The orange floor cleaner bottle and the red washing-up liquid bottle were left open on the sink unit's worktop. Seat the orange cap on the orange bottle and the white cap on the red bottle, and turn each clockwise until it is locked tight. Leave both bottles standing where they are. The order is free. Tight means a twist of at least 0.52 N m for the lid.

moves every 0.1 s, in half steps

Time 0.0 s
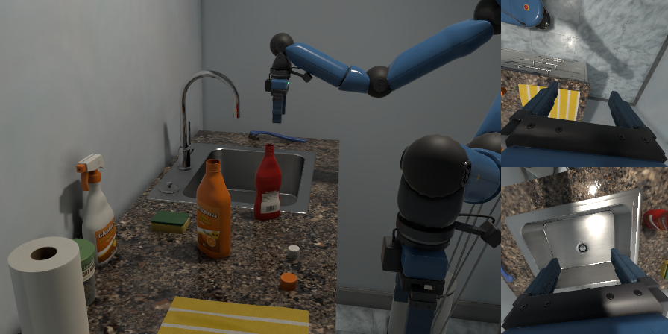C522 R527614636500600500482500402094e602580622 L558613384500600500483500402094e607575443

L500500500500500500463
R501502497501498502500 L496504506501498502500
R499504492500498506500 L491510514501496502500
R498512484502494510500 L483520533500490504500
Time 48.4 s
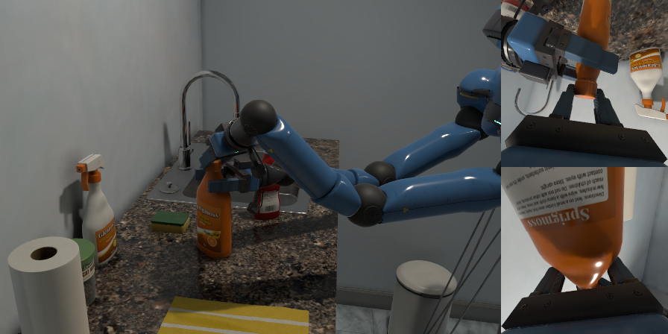C522 R475619518412491453547499412072e598641576 L480609524457565562418500443038e567622494

L496504501499534498500
L498504501500534500500
L497504499500532500500
L496504500500524500500
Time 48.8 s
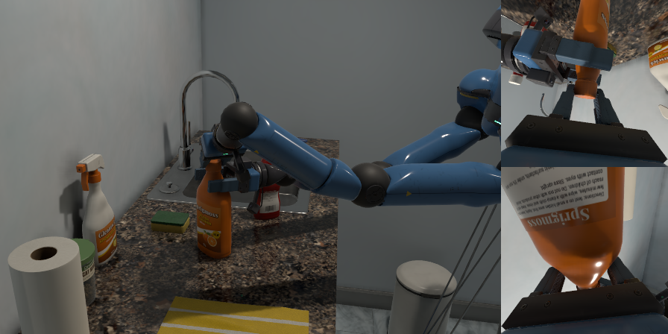C522 R475619518412491453547499412072e598641576 L481609524473565571406500465038e566609492

L496504500500514500500
L496504500500508500500
hold
hold
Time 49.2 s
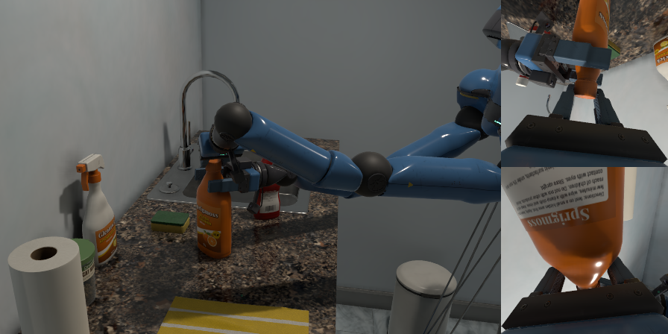C522 R475619518412491453547499412072e598641576 L481609524477565572405500470038e567602491

L496504500499500498517
hold
L496504500500500500500
hold
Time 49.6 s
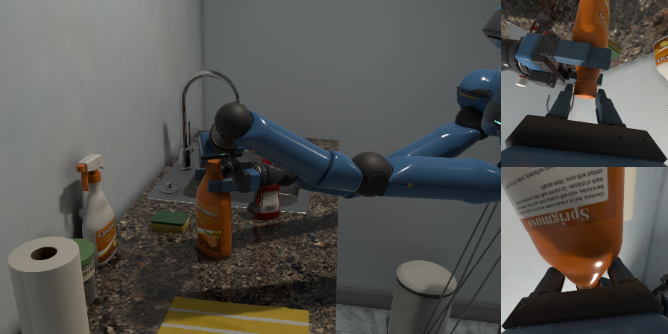C522 R475619518412491453547499412072e598641576 L481609524477565572405499470051e567602491

hold
hold
hold
L493504498500496500500
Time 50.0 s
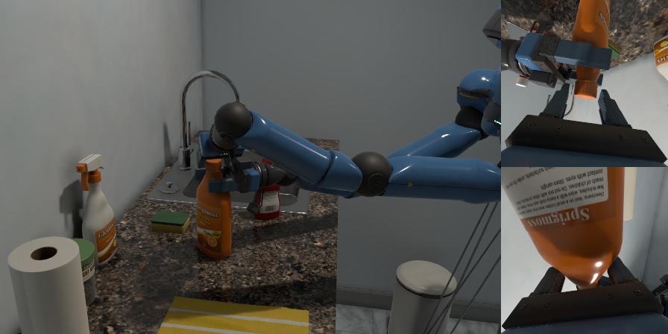C522 R475619518412491453547499412072e598641576 L481609524477565572405499470055e567602491

L493504498500490500500
L493504498499482498500
L493504498499474498500
L493504498502470499500
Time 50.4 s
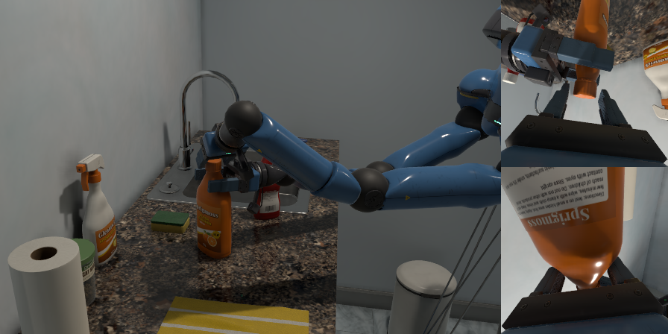C522 R475619518412491453547499412072e598641576 L480609524466566567411500455055e566612492

L493504498502466499500
L493504498500464500500
L493504498500466500500
L492504497500466500500
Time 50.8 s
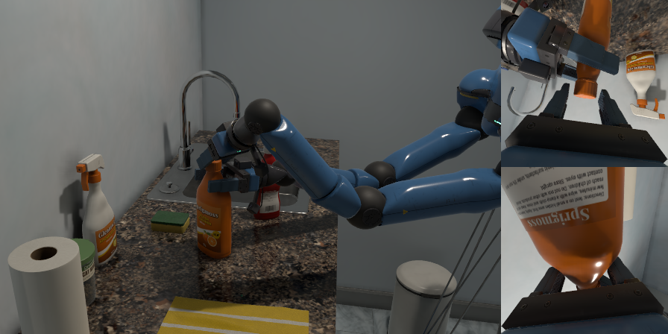C522 R475619518412491453547499412072e598641576 L480609524451565557424500435055e568624495

L492504497500464500500
L493504498500464500500
L492504497500466500500
L492504497502466499500
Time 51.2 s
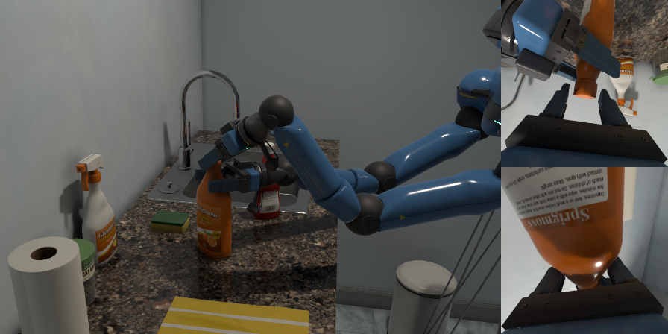C522 R475619518412491453547499412072e598641576 L479609523435565540447500415055e569631500

L494504496502464499500
L494506496499464498500
L494504496499464498500
L495504498500466500500
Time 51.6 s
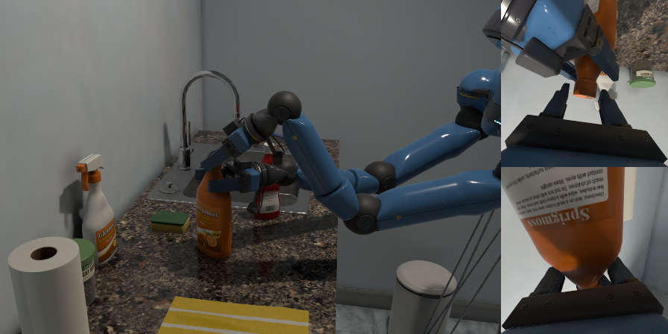C522 R475619518412491453547499412072e598641576 L479609522427565521472500404055e570634506

L495504498500466500500
L494504496499464498500
L494504496499464498500
L494504496500468500500
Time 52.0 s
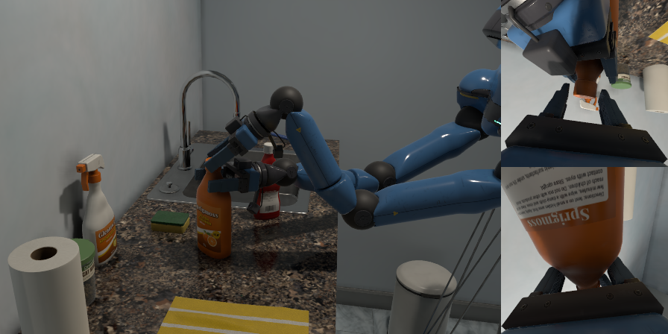C522 R475619518412491453547499412072e598641576 L479609522424565501498500400055e571635514

L495504498498472501500
L497504497499478498500
L495504498499486498500
L495504498500494500500
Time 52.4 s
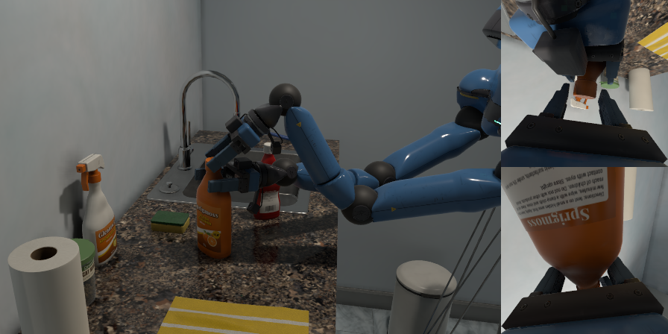C522 R475619518412491453547499412072e598641576 L479609521425565490513500401055e571634518

hold
hold
hold
L496504500500500500460
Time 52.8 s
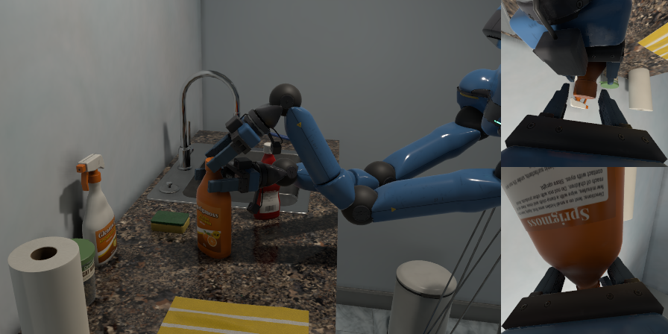C522 R475619518412491453547499412072e598641576 L479609521425565490513500401055e571634518

L496504500500500500460
L496504500499500498460
hold
L496502500500500500460
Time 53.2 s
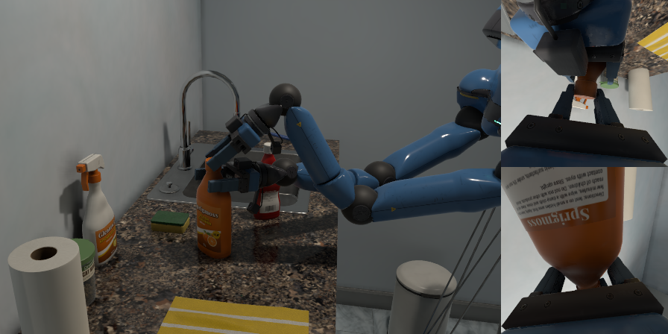C522 R475619518412491453547499412072e598641576 L479609521425565490513500401039e571634518

L496504500500500500490
L496504500500502500490
L494504500500506500490
L494504500500514500500
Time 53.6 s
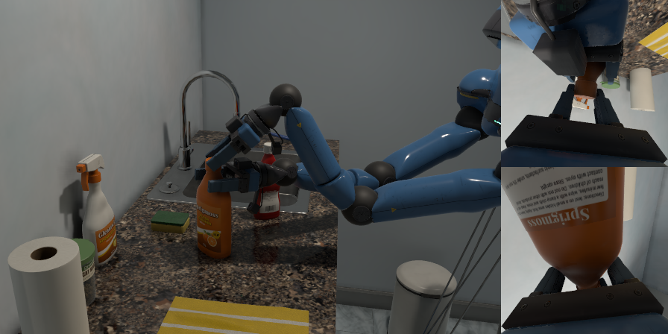C522 R475619518412491453547499412072e598641576 L479609521425565493510500400038e571634518

L494504502500524500500
L494504502500532500500
L494504502500534500500
L494504502500536500500
